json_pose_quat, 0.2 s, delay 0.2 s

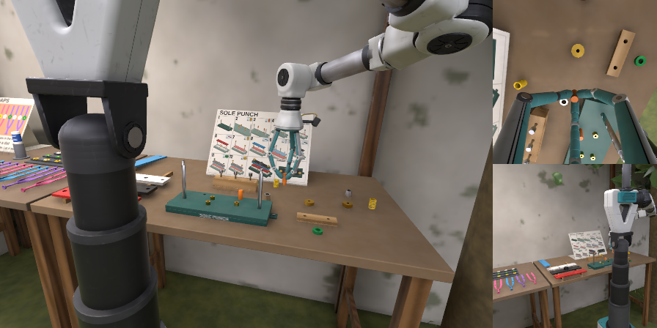R 430 -270 99, 0 -1 -100, -98 22 0, 8, tips 0 -11 199, 8 5 199, -9 6 199. Base. Camera -311 -327 351, 93 23 -29, 25 -97 4
{"arm": {"position": [0.430, -0.270, 0.099], "rotation": [0.002, 0.624, -0.781, 0.002], "gripper": 0.008, "thumb": [0.000, -0.011, 0.199], "index": [0.008, 0.005, 0.199], "middle": [-0.009, 0.006, 0.199]}, "base": [0.000, 0.000, 0.000]}

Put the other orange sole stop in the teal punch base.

{"arm": {"position": [0.398, -0.137, 0.101], "rotation": [0.002, 0.625, -0.781, 0.000], "gripper": 0.000, "thumb": [0.000, 0.001, 0.194], "index": [-0.009, -0.006, 0.191], "middle": [0.008, -0.004, 0.191]}}
